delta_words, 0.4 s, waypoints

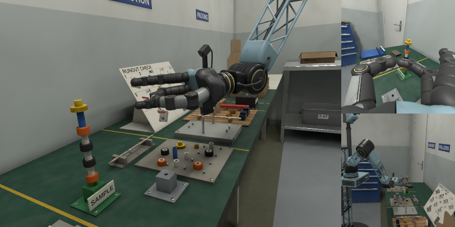R -38 101 469, -86 6 -50, -50 -2 86, 0, tips 0 -16 160, 30 109 169, 0 7 162, -30 109 169. Camera 1079, -2 27 96, 100 7 0

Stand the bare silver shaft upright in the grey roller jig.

R left 37 down 30 away 55 tipaway 20 ccw 8 tipright 20 open 76t500466515i500515488m500541515r500515488
